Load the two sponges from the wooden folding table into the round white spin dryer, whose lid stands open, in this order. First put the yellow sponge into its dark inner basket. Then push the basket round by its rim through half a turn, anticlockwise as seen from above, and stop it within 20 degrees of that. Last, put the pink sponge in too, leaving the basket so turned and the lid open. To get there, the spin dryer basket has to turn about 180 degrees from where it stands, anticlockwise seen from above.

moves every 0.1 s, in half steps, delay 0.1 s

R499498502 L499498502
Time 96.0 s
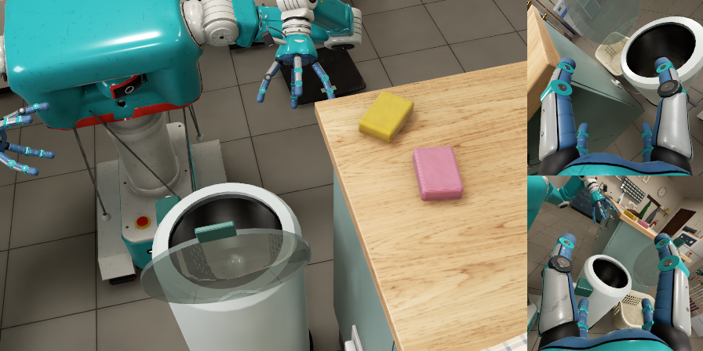C551 R366705451599512500497525403126t500427623i572500623m500572623r428500623e295767465 L496713475494559420400491501126t500573623i573500623m500427623r427500623e527734558

R499492502e486492502 L499492502
R499480502e463470507 L499478502e499482506
R498466504498500499500e450450511 L500464504498500499500e499466511
R499454506e450438511 L500452504e499454511
R501444503e455428505 L499444502e502444505
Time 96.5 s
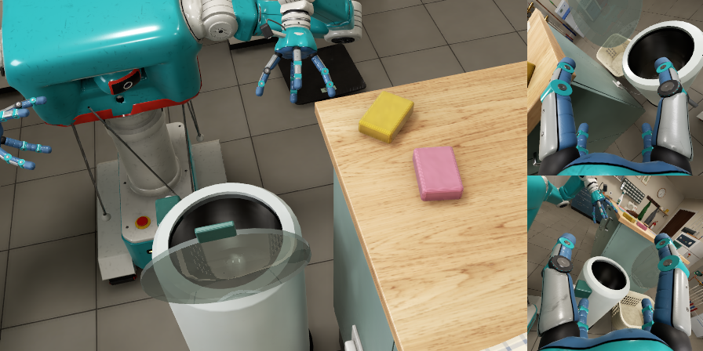C551 R366701452599512500497525403126t500427623i572500623m500572623r428500623e288760466 L496709475494559419400491501126t500573623i573500623m500427623r427500623e527730559

R500450500e467434508 L499450502e501448507
R497456501e474444512 L499456502e500454509
R499458502e479448512 L500458500e498458508
R500460500e482448514 L500458500e499458506
R500460500e482448514 L499458502e498458508
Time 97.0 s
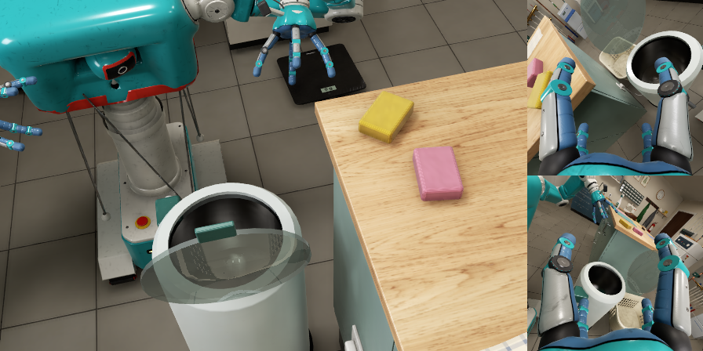C551 R366687452599512500497524403126t500427623i572500623m500572623r428500623e279743468 L496695475494559419400491501126t500573623i573500623m500427623r427500623e527715561

R500458500e481446511 L499458502e498456508
R500460500e481446511 L500458500e499458506
R500462500e480446513 L503460499e499460506
R498468499502500501500e481450515 L500466500e496464507
R498480499e480462517 L500480500e496476507
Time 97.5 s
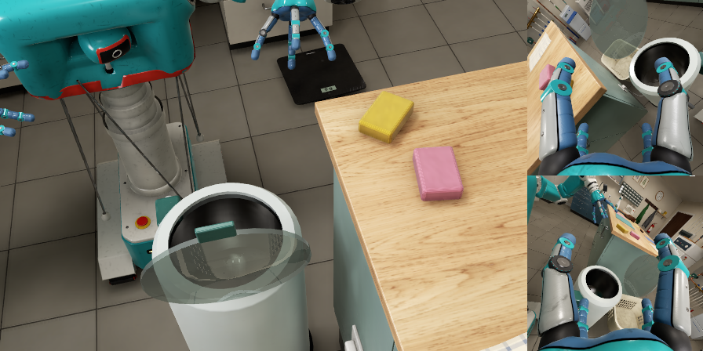C551 R366678452599512500497524403126t500427623i572500623m500572623r428500623e274728472 L496685475494559419400491501126t500573623i573500623m500427623r427500623e527703562

R500494500e486480511 L500494500502500501500
hold
hold
hold
hold
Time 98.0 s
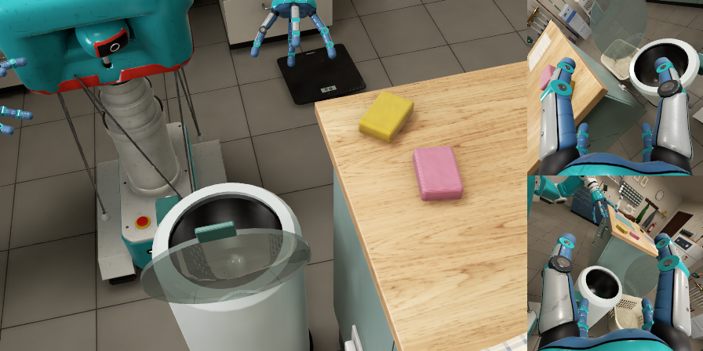C551 R366676451599512501497525403126t500427623i572500623m500572623r428500623e271722474 L496683475494559420400491501126t500573623i573500623m500427623r427500623e526700563

L506476496500508491500
L517454488500518482500
L532444476502528474500
L548446466502536468500
L563454453501542462500
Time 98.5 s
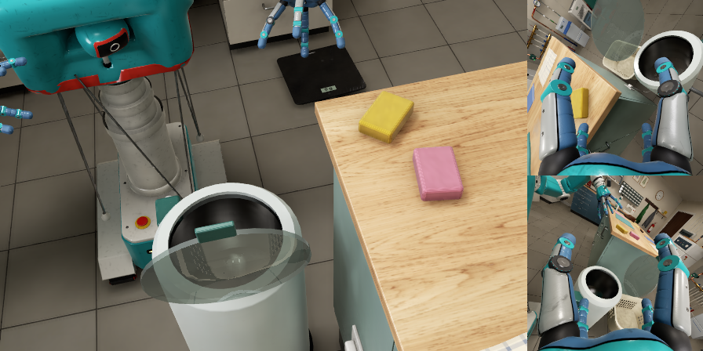C551 R366675451599512500497525403126t500427623i572500623m500572623r428500623e271722474 L501675471490562422402506517126t500573623i573500623m500427623r427500623e528693561

L574464445499544462500
L580472441499544462500
L580480441497542465500
L574486445495538469500e497452465
L570490452495534473500e496466454
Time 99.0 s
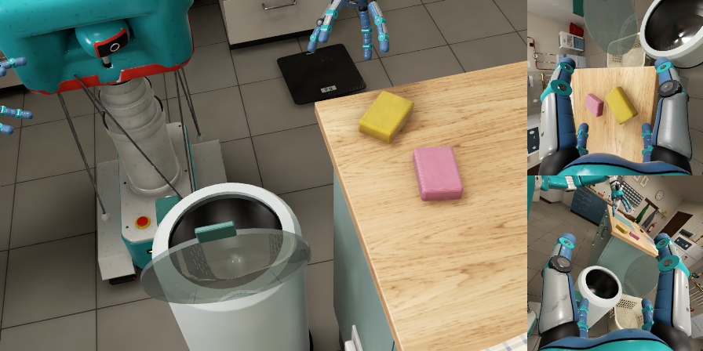C551 R366675451599512500497525403126t500427623i572500623m500572623r428500623e271722474 L522668455481567428424536554126t500573623i573500623m500427623r427500623e529676553

L562496459496528476500
L553498464496524480500
L541496471496520485500
L531498477497516487500
L517498488497508492500
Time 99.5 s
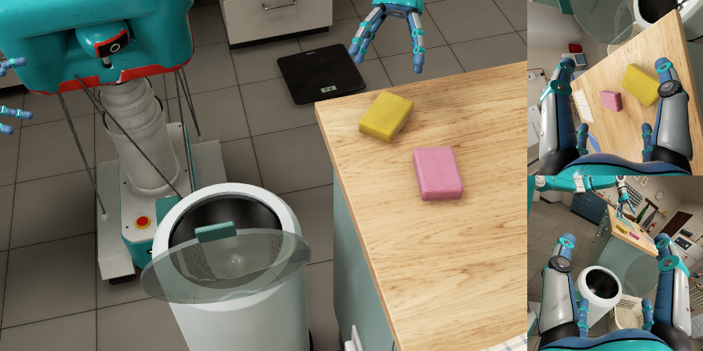C551 R367675451599512500497525403126t500427623i572500623m500572623r428500623e271722474 L536668445476569432447549569126t500573623i573500623m500427623r427500623e528672539

hold
hold
hold
hold
hold
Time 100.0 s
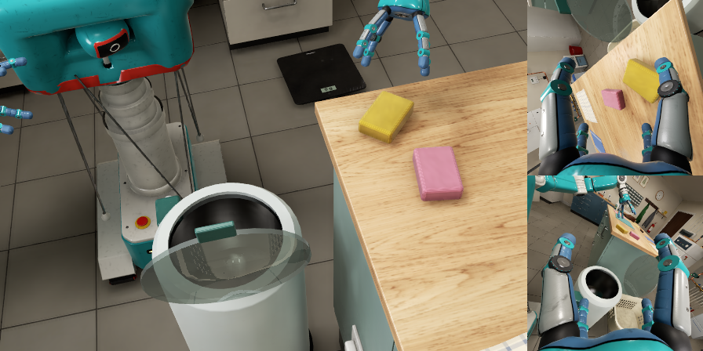C551 R366675451599512501497525403126t500427623i572500623m500572623r428500623e271722474 L537668444476569432450551570126t500573623i573500623m500427623r427500623e527672536

L499494502
L499492502
hold
hold
hold
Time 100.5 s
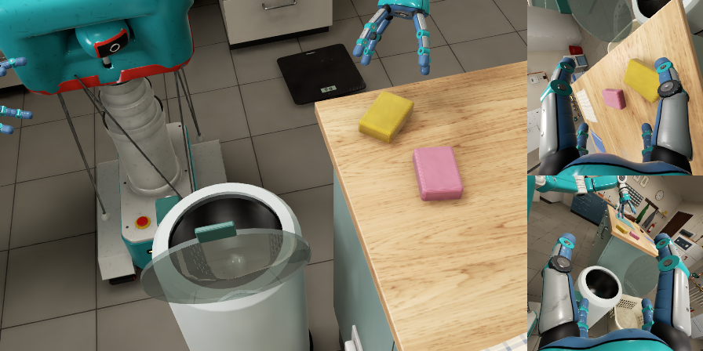C551 R366675451599512501497525403126t500427623i572500623m500572623r428500623e271722474 L537667444476569432450551570126t500573623i573500623m500427623r427500623e527672535

L498508490503502499500
L496522476
L494532466503502499500
L494538462505502498500
L493540463
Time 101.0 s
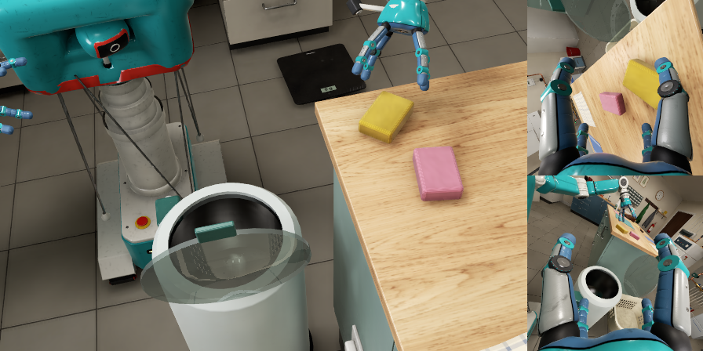C551 R367675451599512500497525403126t500427623i572500623m500572623r428500623e271722474 L536673438476571434451550572126t500573623i573500623m500427623r427500623e527674531

L494542468503502499500
L495538478503502499500
L496532485
L497526492
L499518497
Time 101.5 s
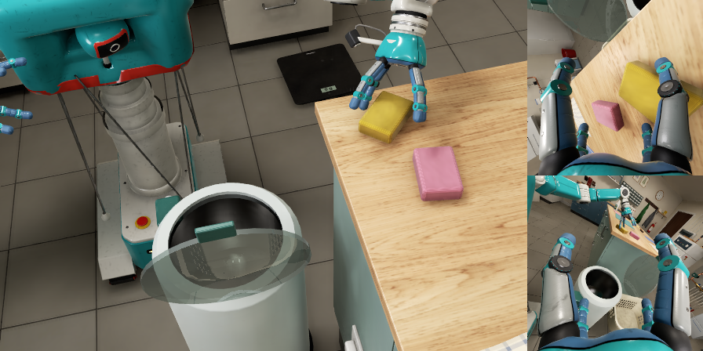C551 R366675451599512500497525403126t500427623i572500623m500572623r428500623e271722474 L535684431475573436453548574126t500573623i573500623m500427623r427500623e525679525

L500508500
hold
hold
Lt500497500i497500500m500503500r503500500
Lt500493502i490500503m500510503r510500503
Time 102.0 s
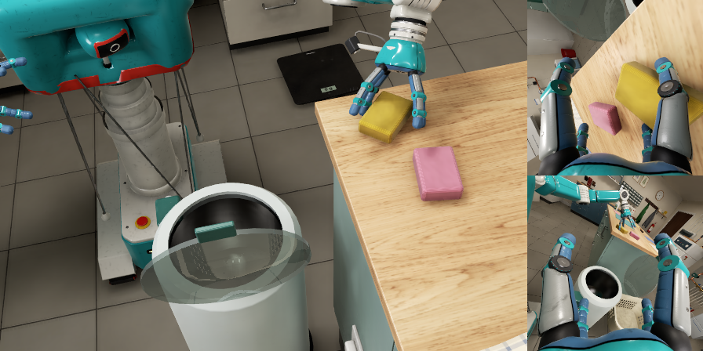C551 R366675451599512501497525403126t500427623i572500623m500572623r428500623e271722474 L535686431475573436453548574126t500573623i573500623m500427623r427500623e525680525

Lt500498500i498500500m500502500r502500500
Lt500493502i489500503m500511503r511500503
Lt500500499i500500499m500500499r500500499
L500498504t500495501i493500502m500507502r507500502
L500500504t500486502i479500502m500521502r521500502
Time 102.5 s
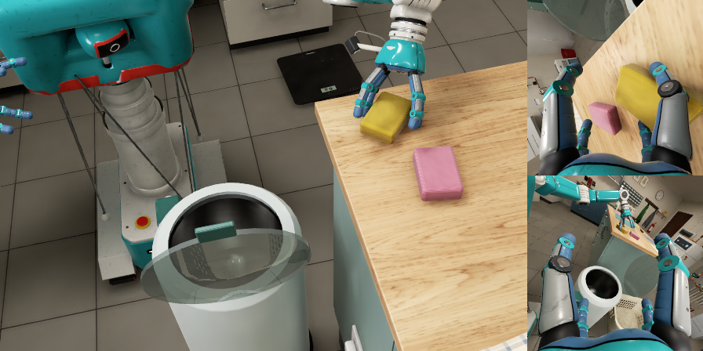C551 R366675451599512501497525403126t500427623i572500623m500572623r428500623e271722474 L535686431475573436453548574117t500566624i564500625m500436625r436500625e525680525

L500500504t500498500i500500499m500500499r500500499
L500500504t500492501i488500501m500512501r512500501
L502500505t500505497i510500496m500490496r490500496
Lt500499499i500500499m500500499r500500499
L500500504t500485499i481500498m500519498r519500498
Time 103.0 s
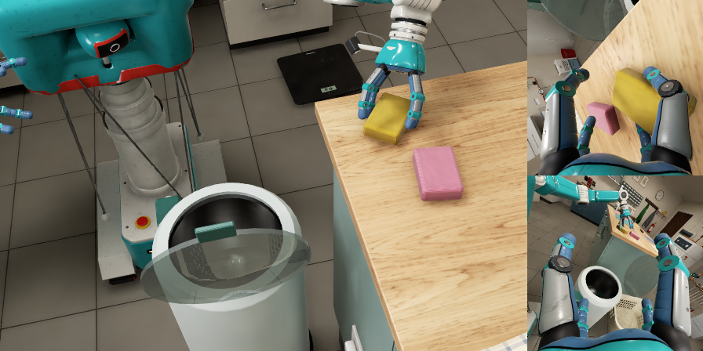C551 R366675451599512501497525403126t500427623i572500623m500572623r428500623e271722474 L535687432475573436453548574099t500558625i554500626m500446626r446500626e526681527

L500500504t500495499i501500498m500499498r499500498
L502500505i501500498m500499498r499500498
L502500505t500493499i497500499m500503499r505500499
L500500504t500482499i480500498m500520498r522500498
L500500504t500473496i465500493m500535493r536500493
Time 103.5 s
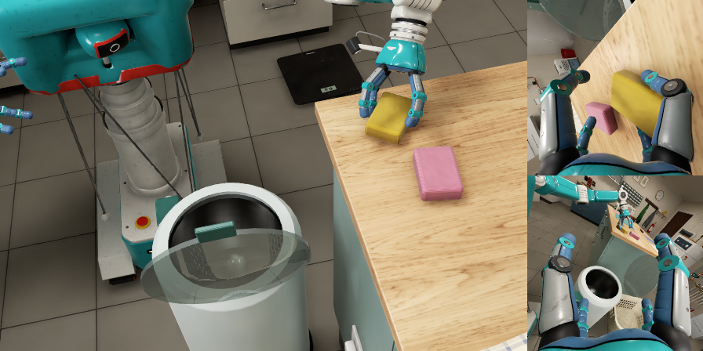C551 R366675451599512501497525403126t500427623i572500623m500572623r428500623e271722474 L535688433475573436453548574087t500551623i550500624m500450624r449500624e526681528

L500500504t500469491i460500486m500540486r542500486
L500500504t500474492i473500489m500527489r532500488
Lt500483496i491500498m500509498r517500495
L501498503t500490499i504500504m500498503r508500499
Lt500493500i507500505m500495505r505500501
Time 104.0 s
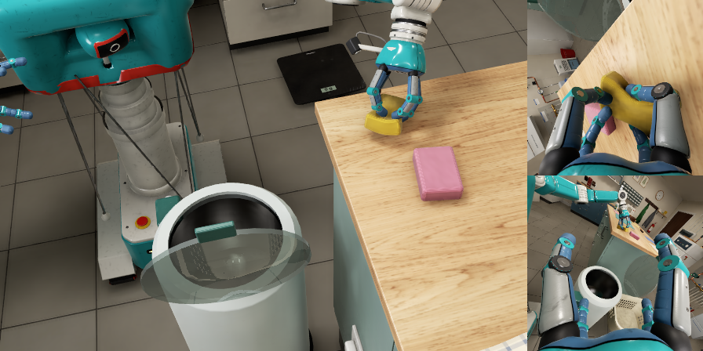C551 R366675451599512501497525403126t500427623i572500623m500572623r428500623e271722474 L535689433475573436453548574031t500528621i515500616m500484617r475500620e526681529

Lt500499501i511500505m500491504r500500501
Lt500509501i520500505m500482504r490500502
Lt500516501i525500504m500476503r484500501
Lt500515499i521500501m500479501r485500500
Lt500510499r489500499
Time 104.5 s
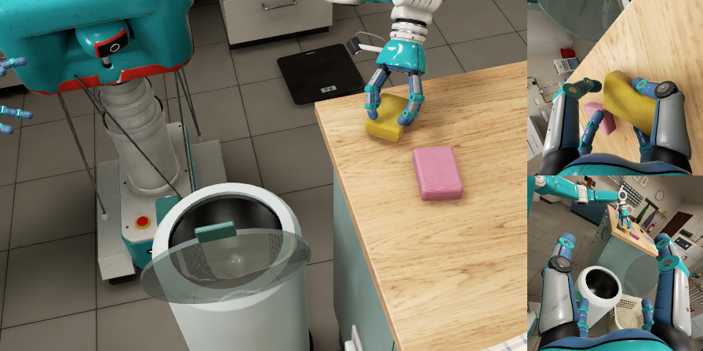C551 R366675451599512501497525403126t500427623i572500623m500572623r428500623e271722474 L536689433475573436453548574067t500543624i537500624m500463623r458500624e526681529

Lt500505499r493500499
Li503500500
Lt500496500i498500500m500502500r503500500
L501498503t500494500i498500500r505500500
hold
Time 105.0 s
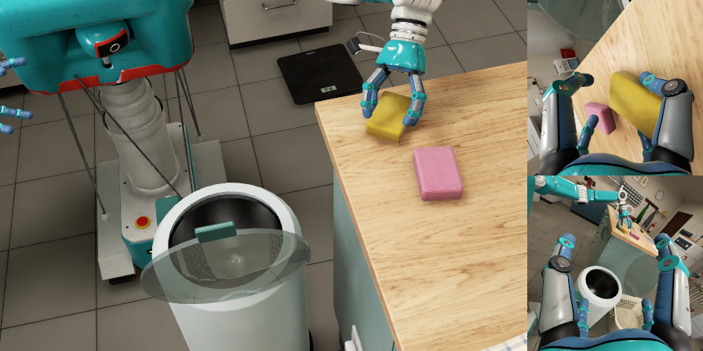C551 R366675451599512501497525403126t500427623i572500623m500572623r428500623e271722474 L536689433475573436453548574083t500550623i546500623m500454623r449500623e526681529

Lt500495500r506500500
L499498502t500489499i485500498m500515498r516500499
Lt500479496i470500492m500529492r531500494
Lt500474494i465500488m500534488r536500490
Lt500481496i479500494m500521494r526500494
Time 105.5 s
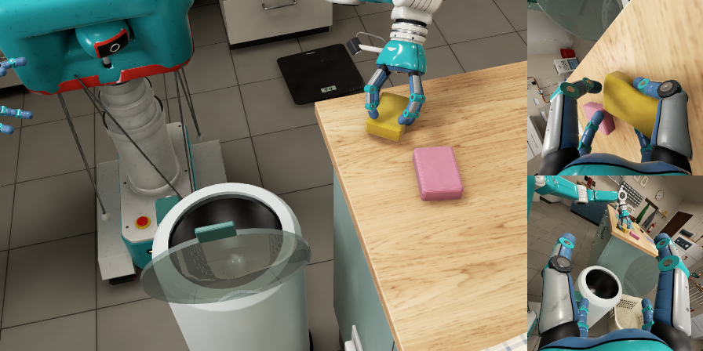C551 R366675451599512501497525403126t500427623i572500623m500572623r428500623e271722474 L536689433475573436453548574051t500537622i526500620m500473620r464500622e526681529

Lt500488498i495500500m500506500r514500497
Lt500493500i503500505m500498504r507500500
Lt500495500i505500504m500496503r505500500
Lt500496500i506500503m500496502r504500500
Li505500502m500497502r504500500
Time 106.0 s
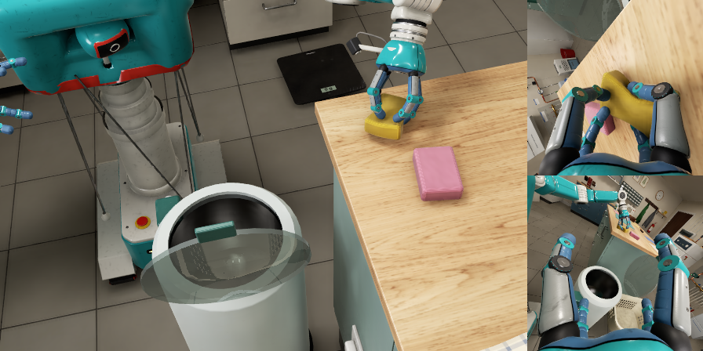C551 R366675451599512501497525403126t500427623i572500623m500572623r428500623e271722474 L536689433475573436453548574038t500532622i518500619m500480620r470500622e526681529

Lt500496500i505500502m500497502r503500500
Lt500496500i504500502m500497502r503500500
Li504500501m500497501
Lt500496499i503500501r504500499
hold
L501494503t500496499m500499500
L500482504501500498500t500498499i504500500m500496500r504500499
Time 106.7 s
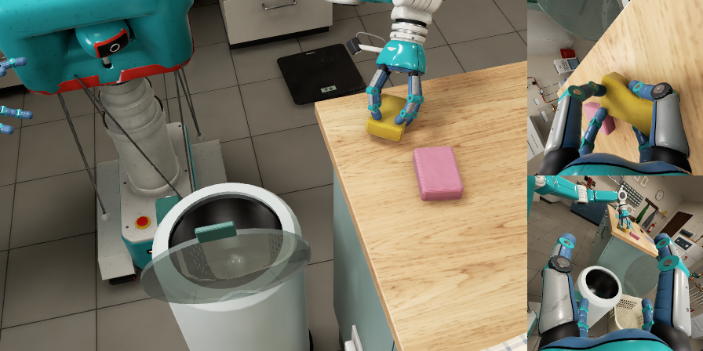C551 R366675451599512501497525403126t500427623i572500623m500572623r428500623e271722474 L536689433475573436453548574046t500534624i525500622m500475622r464500624e526681529

L499464506t500499500i507500501m500493501r503500500
L493448510500502496500t500501500i509500501m500492501r502500500
L481440511500508491500t500497499i504500500m500496500r506500499
L452446508500522478500t500494498i494500499m500505499
L421462501501532467500t500487496i483500495m500516495r517500495
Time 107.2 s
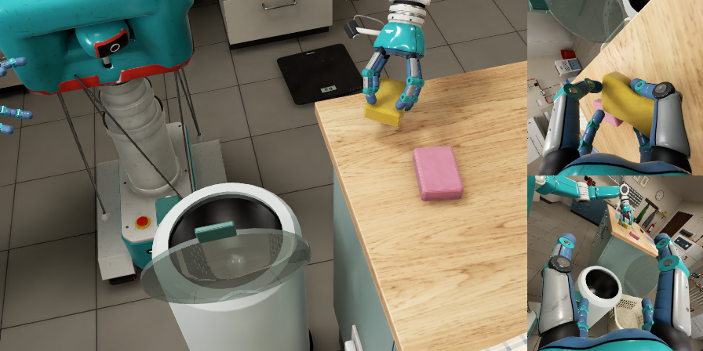C551 R367675451599512501497525403126t500427623i572500623m500572623r428500623e271722474 L534679435476574437456550575057t500537624i533500623m500468623r460500624e526677527

L405488498501538462500t500476492i469500487m500530487r532500488
L402510496502542461500t500467485i461500475m500539475r545500476
L404526495502544461500t500467483i465500474m500535475r544500473e495504484
L405536494502546463500t500475486i478500485m500520487r534500480
L412546493504548464500t500484493i490500497m500510497r523500490
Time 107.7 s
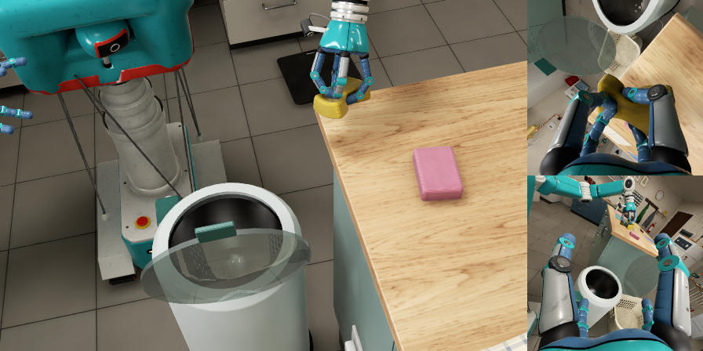C551 R366675451599512501497525403126t500427623i572500623m500572623r428500623e271722474 L510678434482582446505556583013t500521619i505500612m500495612r479500619e524675523

L419554493504548464500t500490497i496500501m500503501r515500495
L423558493503548466500t500495499i502500503m500498503r509500498
L425564494504548469500t500495499i503500502m500497503r508500498
L429570494506548470500t500495499i504500503m500495503r507500498
L434572494506548470500t500496499i505500503m500494503r506500498
